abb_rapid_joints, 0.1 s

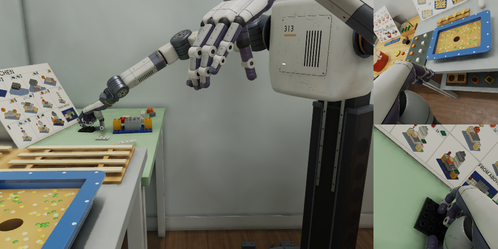R joints 59 79 -91 63 54 -27 63, 496 -741 761, 8 -8 -99, 69 -72 11, 25, tips 16 19 107, 17 74 107, 6 43 74, -10 40 66, -21 39 60. L joints 75 38 -45 104 53 -103 45, 592 199 1085, 0 0 -100, -100 0 0, 96, tips 15 12 123, 21 -106 124, 4 -106 125, -13 -107 122, -28 -104 102. Torso joints 647. Base. Camera 941 592 1150, -55 -79 -26, -82 58 -1
T_ROB_R: MoveAbsJ [58.7,79.1,-90.8,63.4,54.2,-26.5,63.4], vmax, fine, tool0;
T_ROB_R: g_MoveTo 24.6;
T_ROB_R: Set_thumb [16.0,19.3,106.8];
T_ROB_R: Set_index [16.6,74.2,107.5];
T_ROB_R: Set_middle [6.2,43.5,74.2];
T_ROB_R: Set_ring [-9.7,40.2,65.9];
T_ROB_R: Set_little [-21.4,39.1,59.6];
T_ROB_L: MoveAbsJ [74.9,38.4,-45.0,103.9,53.5,-103.5,45.0], vmax, fine, tool0;
T_ROB_L: g_MoveTo 96.0;
T_ROB_L: Set_thumb [15.0,12.0,123.1];
T_ROB_L: Set_index [21.1,-105.6,124.2];
T_ROB_L: Set_middle [4.0,-106.2,125.3];
T_ROB_L: Set_ring [-12.6,-106.9,121.5];
T_ROB_L: Set_little [-28.1,-104.4,102.2];
Set_torso [647.5];
Set_base [0.0,0.0,0.0];

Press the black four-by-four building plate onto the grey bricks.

T_ROB_R: MoveAbsJ [58.7,79.1,-90.8,63.3,54.4,-26.5,63.3], vmax, fine, tool0;
T_ROB_R: g_MoveTo 19.4;
T_ROB_R: Set_thumb [17.0,22.3,106.8];
T_ROB_R: Set_index [16.8,68.2,107.5];
T_ROB_R: Set_middle [6.2,43.5,74.3];
T_ROB_R: Set_ring [-9.8,40.3,66.0];
T_ROB_R: Set_little [-21.2,39.1,59.7];
